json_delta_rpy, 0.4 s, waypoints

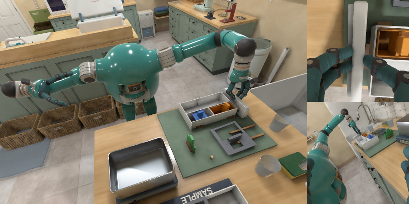R 320 -271 238, 17 98 -7, 89 -19 -41, 126, tips 0 -75 146, 12 74 147, -12 74 147. L 423 497 89, 17 6 -98, 11 -99 -4, 13, tips 0 16 145, 12 -15 146, -12 -14 146. Base. Camera 880 54 598, -72 6 -69, 17 98 -10

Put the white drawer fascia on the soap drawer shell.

{"right": {"position": {"x": -0.1, "y": -0.1, "z": 0.0}}, "left": {"position": {"x": 0.6, "y": -2.0, "z": 75.2}, "rotation": {"roll": 0.0, "pitch": -0.1, "yaw": 0.5}, "grip": 0.00, "thumb": {"thumb_x": 0.0, "thumb_y": -10.7, "thumb_z": -4.1}, "index": {"index_x": 0.0, "index_y": 7.1, "index_z": -2.9}, "middle": {"middle_x": 0.0, "middle_y": 9.2, "middle_z": -3.6}}, "base": {"forward": 0.0, "left": 0.2, "turn_left": 0.0}}
